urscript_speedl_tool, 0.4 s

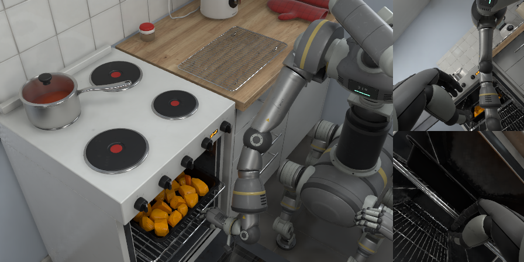R 17 1275 935, -48 79 37, -63 -61 48, 4, tips 13 31 104, 18 48 105, 3 48 106, -10 48 102, -23 50 92. L 449 962 703, -59 67 45, 53 74 -40, 36, tips 13 -15 105, 18 -64 106, 3 -63 105, -10 -64 102, -23 -66 92. Camera 1817, 0 67 75, 100 0 0

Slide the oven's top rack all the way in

speedl(in_tool([0.000, 0.107, 0.082, -0.14, -0.01, 0.00]), a=5) # right
rq_move(238) # right
set_thumb([0.000, 0.000, 0.000]) # right
set_index([0.000, 0.000, 0.000]) # right
set_middle([0.000, 0.000, 0.000]) # right
set_ring([0.000, 0.000, 0.000]) # right
set_little([0.000, 0.000, 0.000]) # right
speedl(in_tool([-0.002, 0.001, -0.002, 0.00, 0.00, 0.00]), a=5) # left
rq_move(142) # left
set_thumb([0.000, 0.000, 0.000]) # left
set_index([0.000, 0.000, 0.000]) # left
set_middle([0.000, 0.000, 0.000]) # left
set_ring([0.000, 0.000, 0.000]) # left
set_little([0.000, 0.000, 0.000]) # left
